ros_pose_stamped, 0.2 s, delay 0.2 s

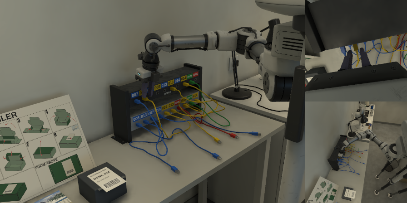R 809 44 973, 21 1 -98, 2 -100 0, 24. Camera -183 848 1457, 71 -60 -38, -65 -76 -3
pose: {position: {x: 0.8094, y: 0.0436, z: 0.9728}, orientation: {x: -0.994, y: -0.011, z: -0.104, w: 0.002}}
gripper: {position: 0.0240}

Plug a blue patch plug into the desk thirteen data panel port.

pose: {position: {x: 0.7437, y: 0.0435, z: 1.0091}, orientation: {x: -0.983, y: 0.148, z: -0.106, w: -0.015}}
